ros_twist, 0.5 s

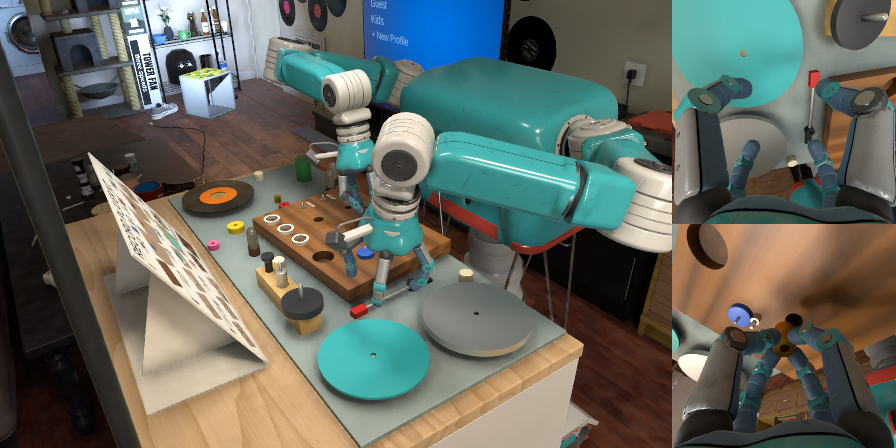R 391 34 106, 0 24 -97, -100 0 0, 14, tips 0 -13 122, 14 0 123, 0 14 122, -13 0 122. L 516 267 131, 0 -22 -98, 72 -68 15, 76, tips 0 45 123, 45 0 123, 0 -45 123, -45 0 123. Base. Camera 883 797 584, -42 -76 -49, -86 52 -6

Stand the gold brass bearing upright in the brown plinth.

right_twist: {linear: {x: -0.022, y: 0.017, z: -0.038}, angular: {x: -0.44, y: 0.02, z: 0.00}}
right_gripper: {position: 0.000}
right_thumb: {thumb_x: 0.000, thumb_y: 0.000, thumb_z: 0.000}
right_index: {index_x: 0.000, index_y: 0.000, index_z: 0.000}
right_middle: {middle_x: 0.000, middle_y: 0.000, middle_z: 0.000}
right_ring: {ring_x: 0.000, ring_y: 0.000, ring_z: 0.000}
left_twist: {linear: {x: 0.098, y: 0.048, z: 0.011}, angular: {x: 0.40, y: -0.01, z: -0.03}}
left_gripper: {position: 0.076}
left_thumb: {thumb_x: 0.000, thumb_y: 0.000, thumb_z: 0.000}
left_index: {index_x: 0.000, index_y: 0.000, index_z: 0.000}
left_middle: {middle_x: 0.000, middle_y: 0.000, middle_z: 0.000}
left_ring: {ring_x: 0.000, ring_y: 0.000, ring_z: 0.000}
cmd_vel: {linear: {x: 0.000, y: 0.000}, angular: {z: 0.000}}
